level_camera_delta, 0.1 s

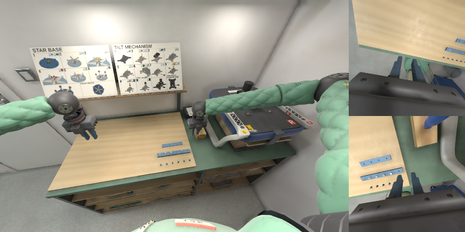R 140 615 488, 0 100 0, 99 0 16, 24. L -415 476 351, 0 100 0, 99 0 16, 26. Base. Head -6 43. Camera 1535, 0 69 73, 100 0 0

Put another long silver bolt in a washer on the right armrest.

R463547478500500500500 L500499500500500500500
